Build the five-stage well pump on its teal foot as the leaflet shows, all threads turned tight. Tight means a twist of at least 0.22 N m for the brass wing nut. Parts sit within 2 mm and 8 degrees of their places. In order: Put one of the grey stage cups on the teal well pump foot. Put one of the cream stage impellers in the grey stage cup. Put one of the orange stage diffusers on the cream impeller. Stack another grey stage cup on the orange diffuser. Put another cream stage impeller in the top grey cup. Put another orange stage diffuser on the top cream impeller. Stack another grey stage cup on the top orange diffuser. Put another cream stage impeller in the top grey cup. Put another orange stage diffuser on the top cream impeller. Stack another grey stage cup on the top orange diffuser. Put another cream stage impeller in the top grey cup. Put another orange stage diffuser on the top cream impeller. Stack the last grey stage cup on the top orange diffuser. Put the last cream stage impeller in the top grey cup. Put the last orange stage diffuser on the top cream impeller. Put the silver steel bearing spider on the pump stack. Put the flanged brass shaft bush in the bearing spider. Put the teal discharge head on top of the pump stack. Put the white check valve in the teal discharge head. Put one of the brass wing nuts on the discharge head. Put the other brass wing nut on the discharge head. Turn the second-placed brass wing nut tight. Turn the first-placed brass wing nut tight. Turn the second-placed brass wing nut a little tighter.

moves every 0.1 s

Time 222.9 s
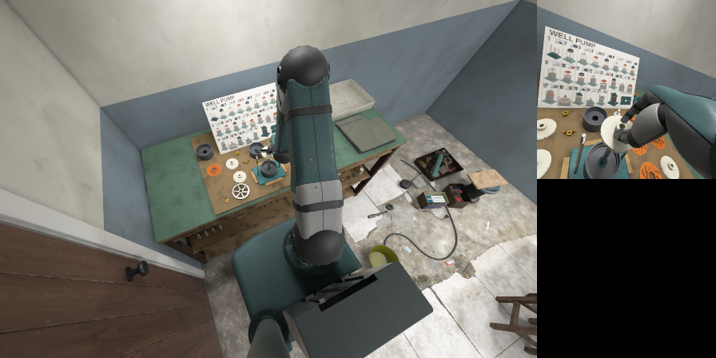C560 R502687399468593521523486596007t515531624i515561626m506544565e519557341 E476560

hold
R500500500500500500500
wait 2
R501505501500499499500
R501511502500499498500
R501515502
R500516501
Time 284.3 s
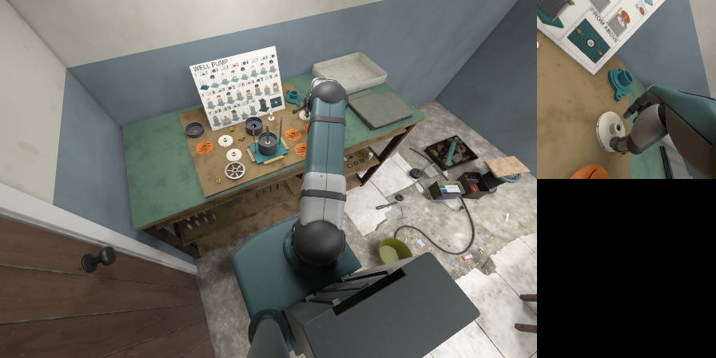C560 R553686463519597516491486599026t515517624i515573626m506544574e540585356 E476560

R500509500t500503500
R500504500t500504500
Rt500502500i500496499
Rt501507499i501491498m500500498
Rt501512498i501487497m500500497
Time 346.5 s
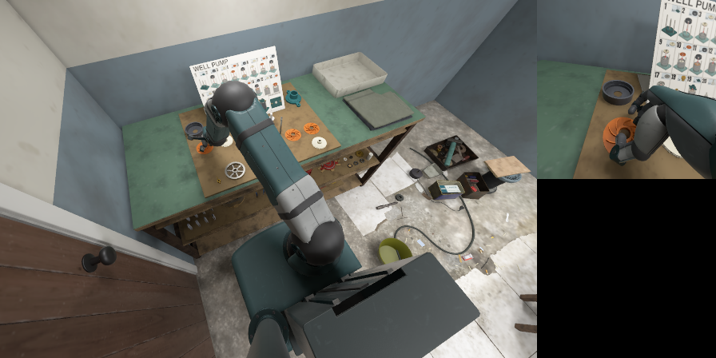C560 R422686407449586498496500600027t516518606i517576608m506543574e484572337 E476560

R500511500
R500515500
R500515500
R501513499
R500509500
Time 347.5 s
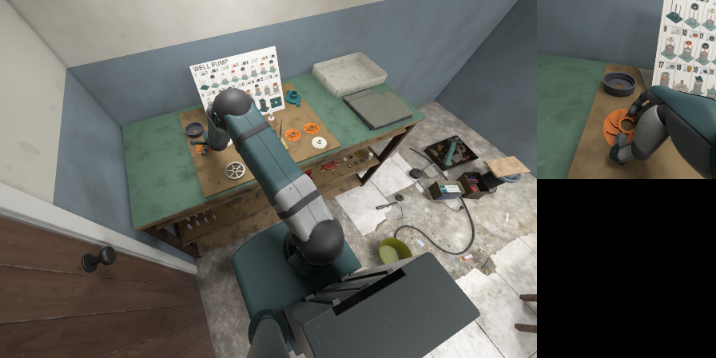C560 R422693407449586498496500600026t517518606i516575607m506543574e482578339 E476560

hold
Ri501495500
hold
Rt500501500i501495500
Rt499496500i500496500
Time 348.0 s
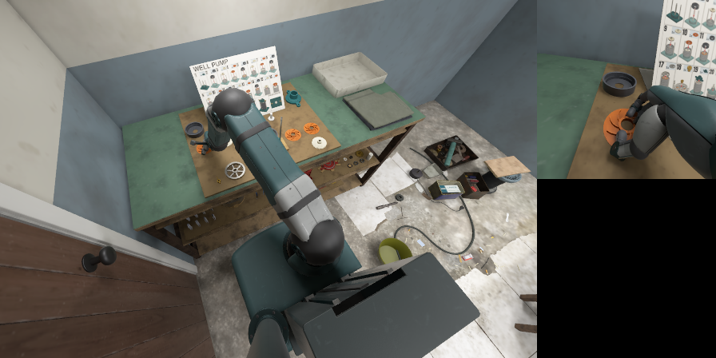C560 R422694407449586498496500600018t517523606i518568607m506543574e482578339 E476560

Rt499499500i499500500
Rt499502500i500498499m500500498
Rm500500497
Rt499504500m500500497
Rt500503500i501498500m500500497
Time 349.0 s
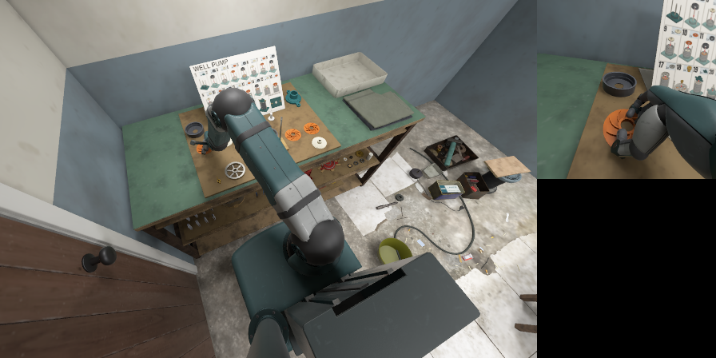C560 R422693407449586498496500600015t517525607i517566608m506544567e483577339 E476560

R506480501500501500500i500497499
R520471504500503500500t500501499
R534467506500505500500m500500501
R543467508500507500500
R547468508500508500500t500502500i501497499
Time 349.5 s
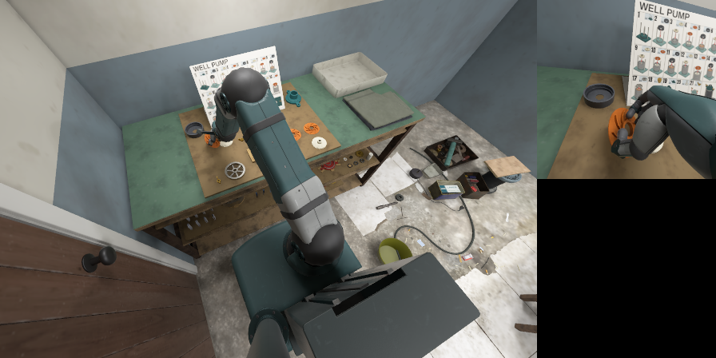C560 R436678409448586502504500600013t517526606i518564607m506544567e490565336 E476560

R548469509500508500500
R548470509500508500500t500502500i500498500
R548470509500508500500t500505500i500496501m500499507
R549470509500509500500
R549470510499509499500t500504501i500496501
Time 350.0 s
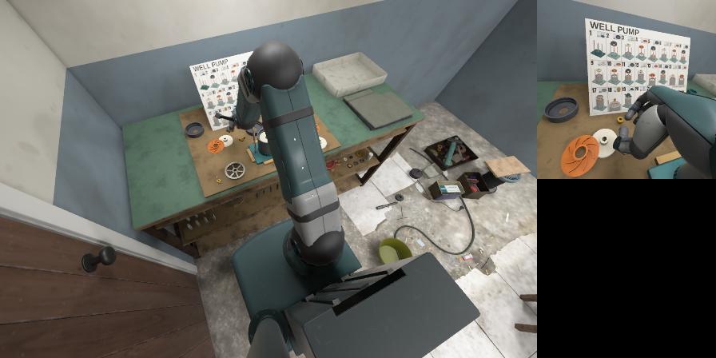C560 R461662414449585511520500598006t517531606i518560608m506543573e505551331 E476560

R549470509499509499500t500503500i500495500
R533479506t501503500i501495500
R514492502500502500500t501503500i501495500
Rt500503500i501495500
R500501501500500500500t500504500
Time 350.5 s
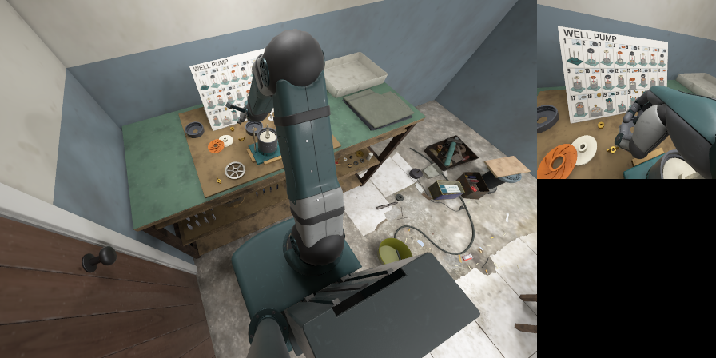C560 R472656416450586513526500596000t518535607i519553608m506543574e512545327 E476560

hold
R501500500t500504500
R500500500t500501500i500501500
R496502499500499500500t499488500i498516500
R490506498500497499500t498480500i497524499
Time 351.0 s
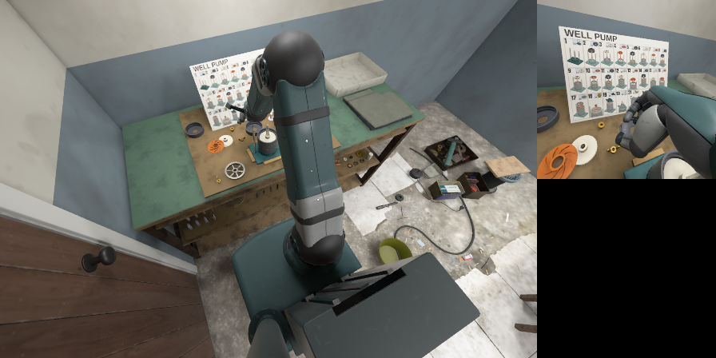C560 R470656416450586513525500597004t517533607i519559608m506543574e511545327 E476560

R480513496501495499500t497482500
R470520494502492498500t498489500
R462524491503490498500
R458527490503489498500
R457528490503489498500
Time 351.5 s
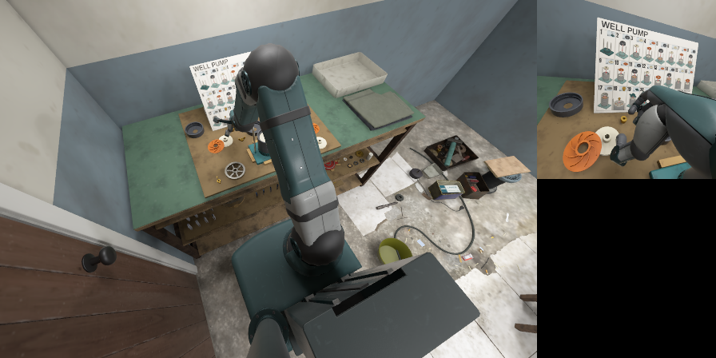C560 R454667412452587509510495599027t515518607i516576607m506543574e503552332 E476560

R456528490502489497500t501500499
R459529491502490498500
R464531492503491498500t501500500
R476528494502494499500
R488520496501497500500
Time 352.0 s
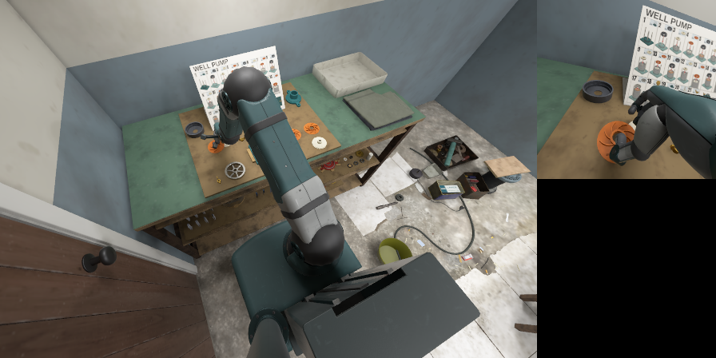C560 R437682408454589505495492600027t516518607i516576607m506543574e492564337 E476560

R496511498
R499506499
R500503500
R500502500
hold
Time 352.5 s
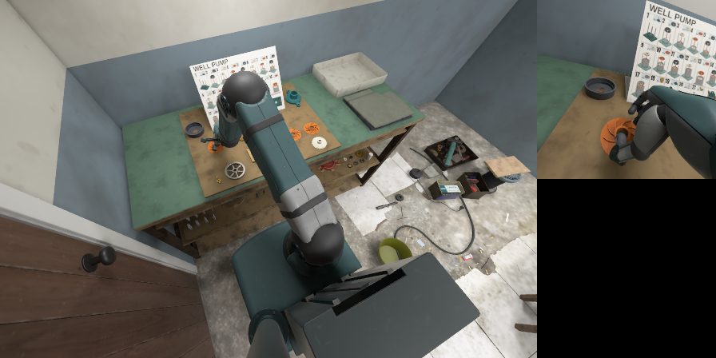C560 R436685408454589505494492599027t516518607i516576607m506543574e490567338 E476560

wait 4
R500499501
hold
hold
R500501500
R500506500
R500511500
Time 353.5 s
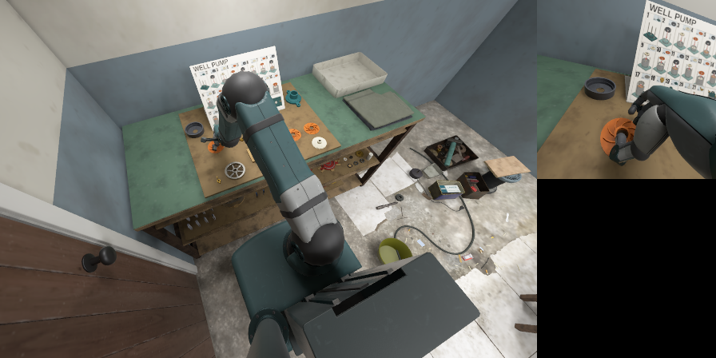C560 R436686408454589505494492599027t516518607i516576607m506543574e490568338 E476560

R500514500
R500514500
R500512500
R500508500
R500505500
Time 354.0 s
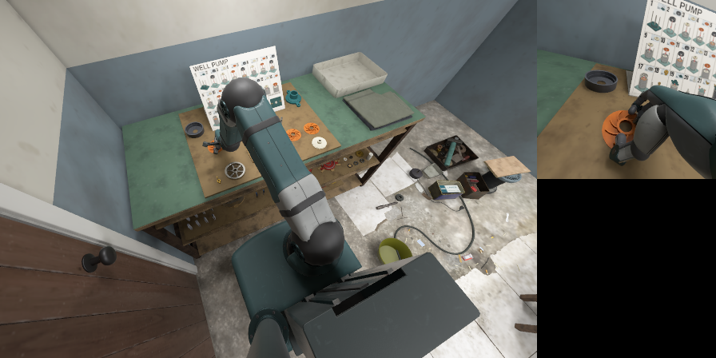C560 R436692408454589505494492599027t516518607i516576607m506543574e489573340 E476560

hold
hold
R501500499
R501500498
R501500497
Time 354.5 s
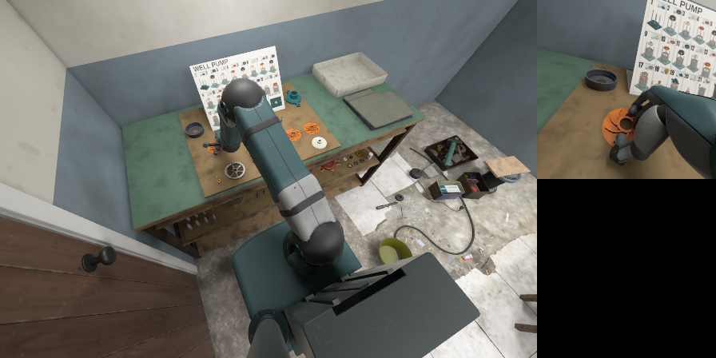C560 R436692408454589505494492599027t516518607i516576607m506543574e488573340 E476560

R501500497
hold
hold
hold
Rt500505500i500495501
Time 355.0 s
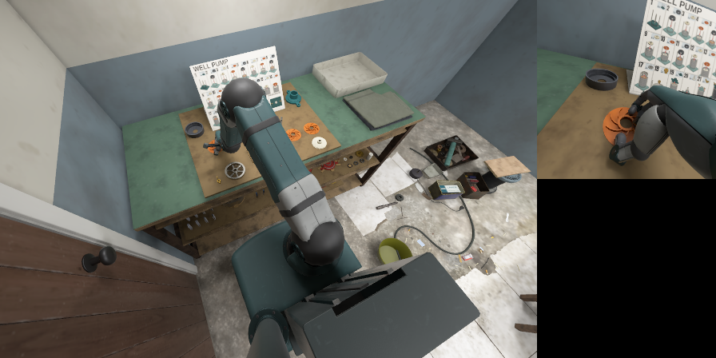C560 R437692407454589505494492599027t516518607i516576607m506543574e488573340 E476560

hold
Ri500495500
Ri501495500
Ri501494500
Rt500498500
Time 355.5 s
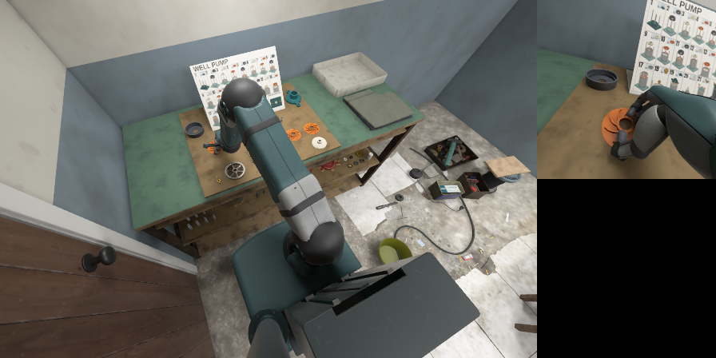C560 R436692407454589505494492599017t517523607i517567608m506543574e488573340 E476560

Rt500499499i500499499
Rt500501499i500499499m500500498
Rt500503499i500498499m500500497
Rm500500497
Rt501504501i501496501m500500502
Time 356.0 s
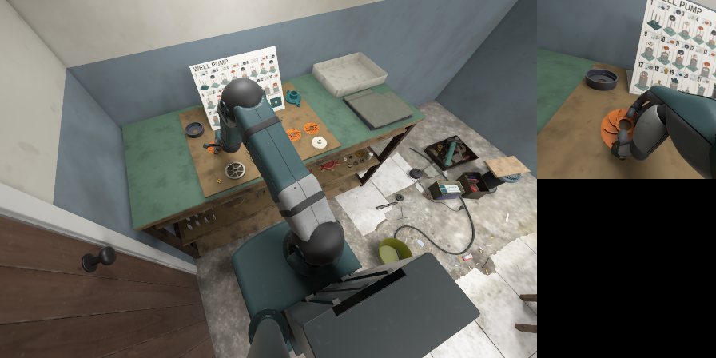C560 R437692407454589505494492599016t517524606i517566608m506543571e488573340 E476560

Rt500501500i500498499m500500502
Rm500500499
R500497500t500501499
R500489500m500500497
R505478500500501500500m500500497
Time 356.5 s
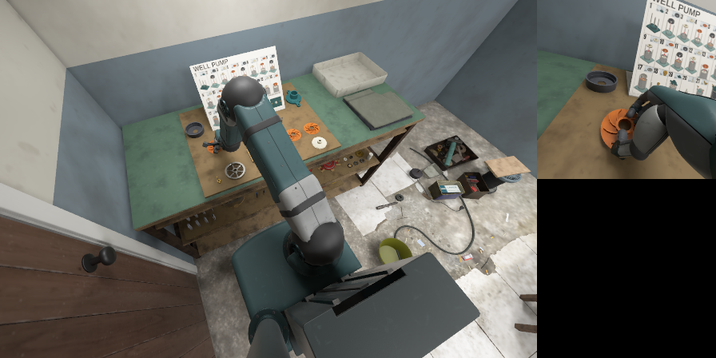C560 R437689407454589505494492599015t517524607i517566607m507543571e489571340 E476560

R515468501500503500500
R525463502499505500500m500500498
R533462503499506501500m500501498
R537462503499507501500t500503499i501496499
R538462503499507501500
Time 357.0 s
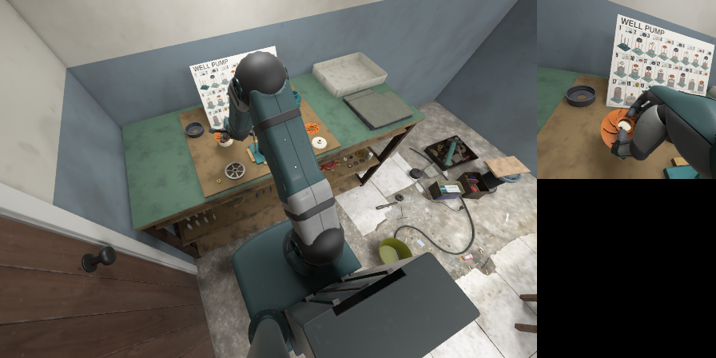C560 R451670408453588509504493600016t517525607i517566608m507544567e499556333 E476560

R538463503499508500500m500500499
R538463503499508501500
R538463504499508501500
R538462504499508500500
R539464503499508500500
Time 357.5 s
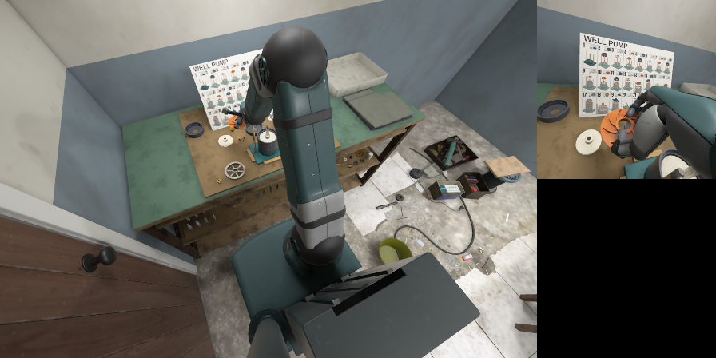C560 R471651410454588514519494598015t517525607i518566608m507544567e511542323 E476560

R541466500499509501500
R543471496498510502500
R546480490498511502500
R547492484498511502500
R544503482498511502500
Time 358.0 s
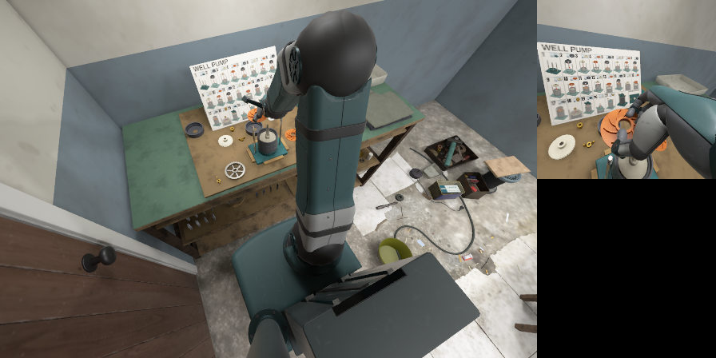C560 R493641405453586520536498593015t517525607i518566608m507544567e521533310 E476560

R533510485498509502500
R518513492
R507512498
R503508500
R502504500
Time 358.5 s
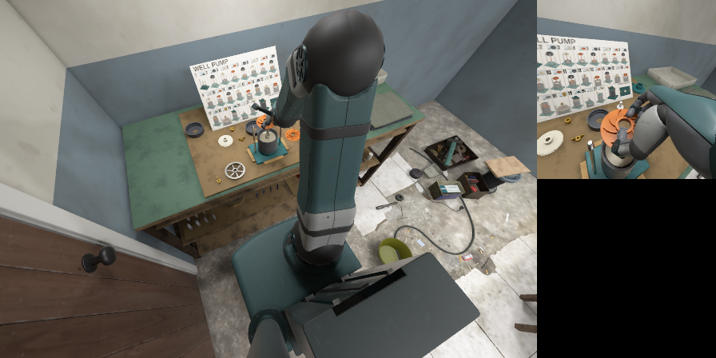C560 R500646402454586522542500591015t517525607i518566608m507544567e524533310 E476560

hold
R500501500
hold
hold
hold
R502505500501502501500
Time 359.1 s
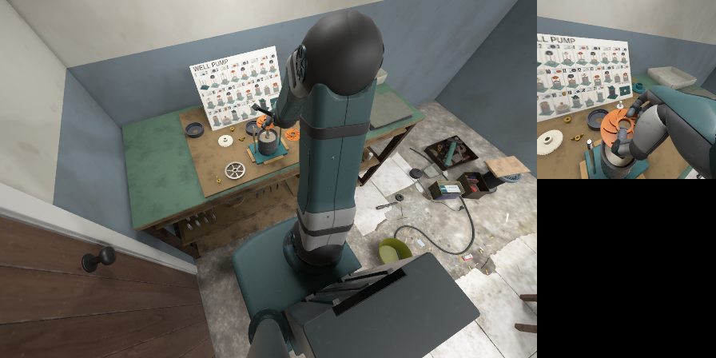C560 R500646402454586522542500591015t517525607i518566608m507544567e524533311 E476560

R504512501501503502500
R503523501
R502531501
R500534500
R500533500
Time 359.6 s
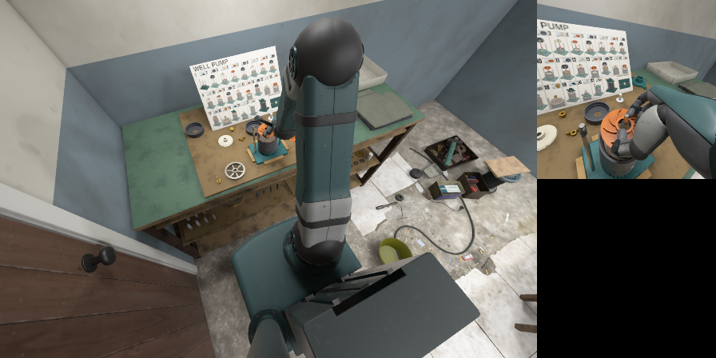C560 R501660403453585523544500590015t517525607i518566608m507544567e522539320 E476560

R500525500
R501517500
R501510499
R501506499
R500503500
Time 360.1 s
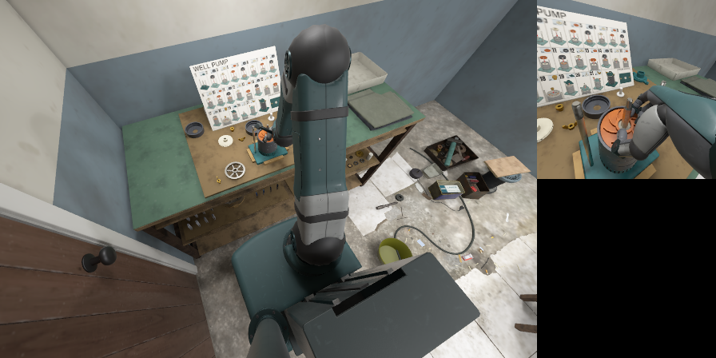C560 R501667403453585524544500590015t517525607i518566608m507544567e521544328 E476560

hold
R500501500
hold
R500500500
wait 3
Rt499501499i500498499
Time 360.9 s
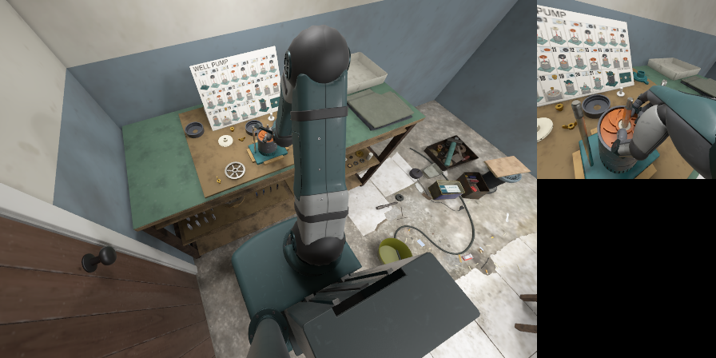C560 R501667403453585523544500590015t517525607i518566608m507544567e521544328 E476560

Rt500501500i500499500
Rt500498500i500502500
Rt500495500i500504500
Rt499491500i499509499m500500502
Rt499494500m500499505
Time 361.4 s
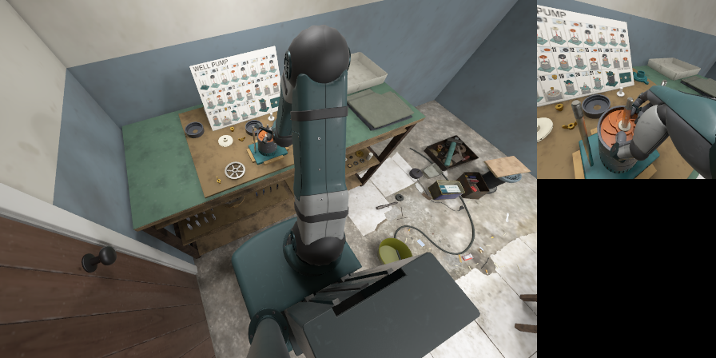C560 R501667403453585524544500590024t517519607i517572608m507544568e521544328 E476560

Rt499498500m500500505
Rm500500505
hold
hold
R500497500m500500501
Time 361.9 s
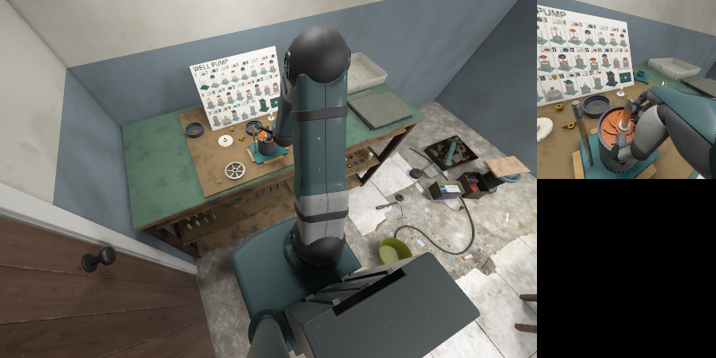C560 R501667403453585523544500590026t516519607i517576607m507544573e521544328 E476560

R500492500
R500486500
R500480500
R500473500
R500466500
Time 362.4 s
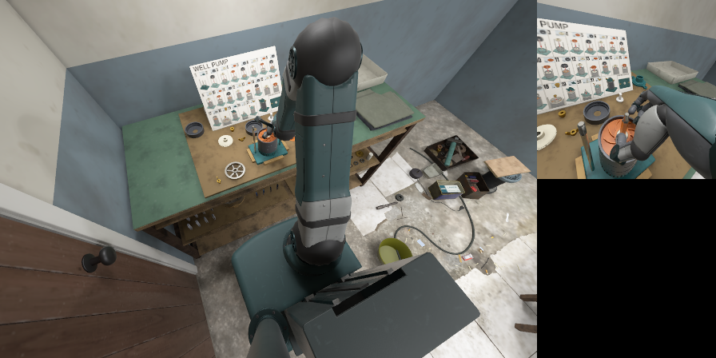C560 R501657403453585524544500590026t516519607i517576607m507544574e522539321 E476560

R500469500
R500478500
R500488500
R499494500
R499497500
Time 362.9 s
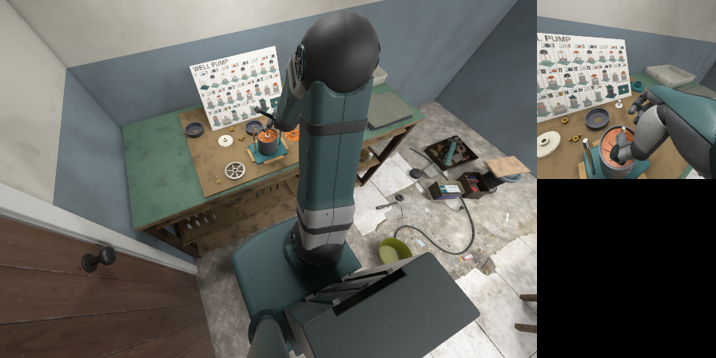C560 R501649403453585523544500590026t516519607i517576607m507544574e524534313 E476560

hold
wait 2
Ri499501502m500500501
Rt501495508i499507511m499501512
Rt503485515i501518517m498509532
Rt499475515i502522514m498537547
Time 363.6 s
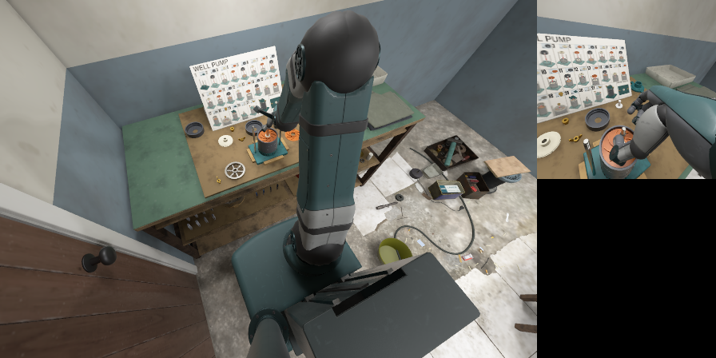C560 R501649403453585523544500590035t517514614i515584619m506544587e524534313 E476560

Rt499475509i504518507m498559539
Ri504509502m499554520
Rt499494500i504506499m500527503
Rt499498499m500512499
Ri501503499
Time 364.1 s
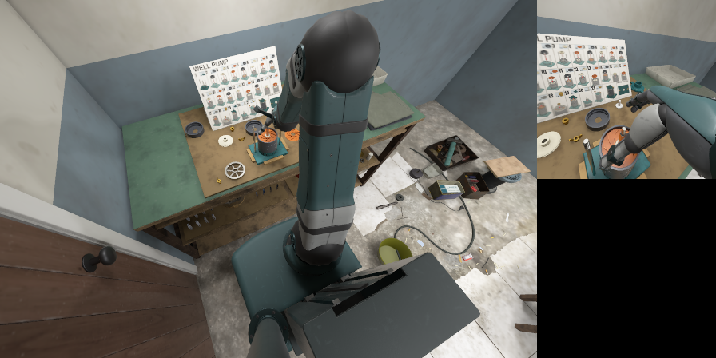C560 R501649403453585523544500590096t516489624i521604624m504602625e523534313 E476560

hold
Rt500499500
Rt500499500
hold
hold
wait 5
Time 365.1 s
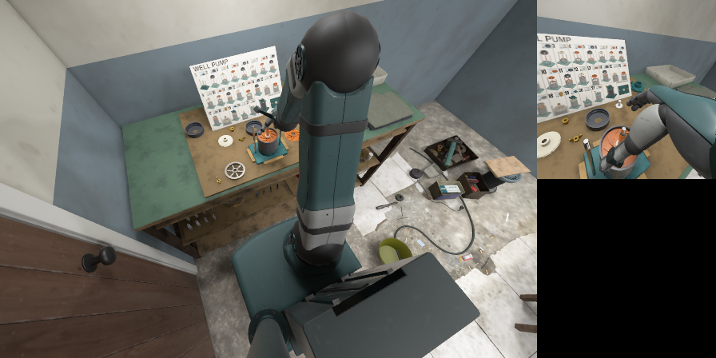C560 R501649403453585523544500590096t515488623i521606624m504607625e524534313 E476560

R500492500
R499483502500499499500
R495478510500495495500
R491480518499491491500
R487486524498488489500
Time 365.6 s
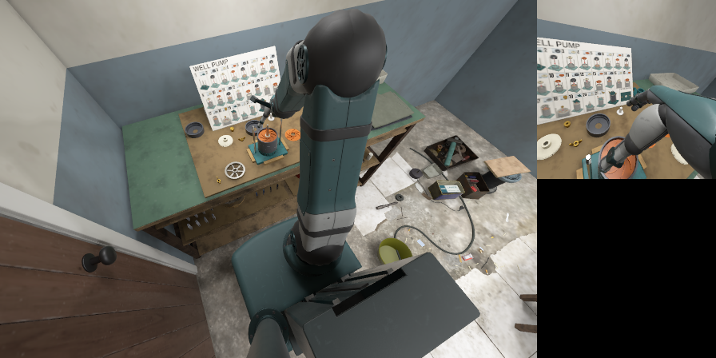C560 R499640408458589519536497593096t515488623i521606624m504607625e524533309 E476560

R486493525498486488500
R485499525499486488500
R486505525499486488500
R486515526499485488500
R485524526499485488500
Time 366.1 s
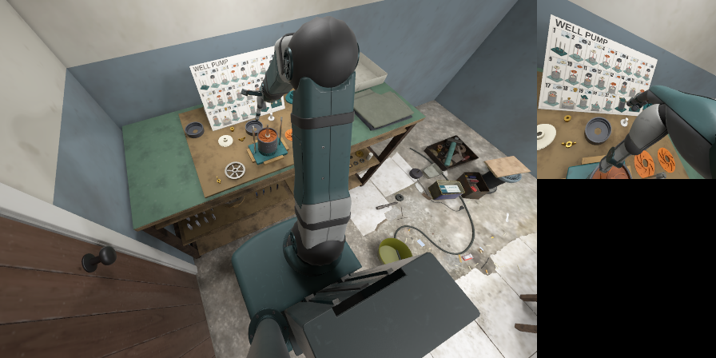C560 R492644420475597507510495599096t515488623i521606624m504607625e520538319 E476560

R485536524499486489500
R487544522499487490500
R488549521499487490500
R488550520499488491500
R488549519500488492500
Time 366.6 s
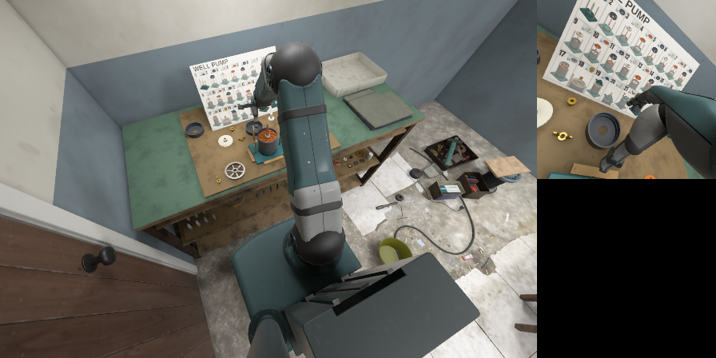C560 R486667431492600500486498599096t515488623i521606624m504607625e514554338 E476560

R489545517500489492500
R493533513500492494500
R496520508500495497500
R498510504
R499505501501499499500
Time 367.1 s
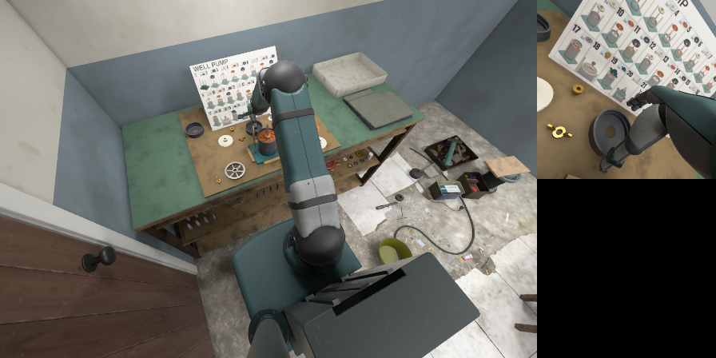C560 R483680436500600500475500597096t515488623i521606624m504607625e511567347 E476560

R499502501
hold
R500500500500500500500
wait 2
R500500500
hold
R500504500
R500510500
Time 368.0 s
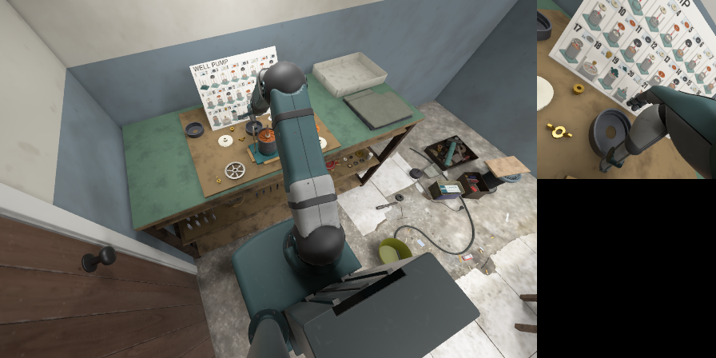C560 R483681436500600500474500597096t515488623i521606624m504607625e510568347 E476560

R500514500
R499515500
R500514500
R500511500
R500507499
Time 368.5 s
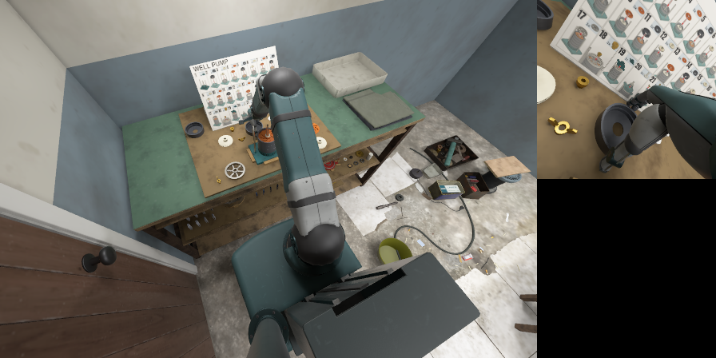C560 R483688436500600500474500597096t515488623i521606624m504607625e510572349 E476560

hold
R500500500
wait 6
Rt500506501i500495501m500496500
Rt500510502i500491502m500495500
Rt500509501i500492501
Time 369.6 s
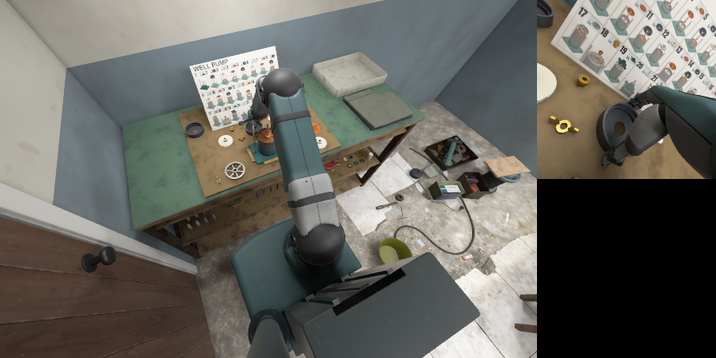C560 R483689436500600500474500597092t515494624i521599625m504603625e510573350 E476560

Rt500507500i500494500m500495500
Rt499500500i500501500m500495500
Rt500499500m500495500
Rm500495500
Rt500505501i500497500m501500500
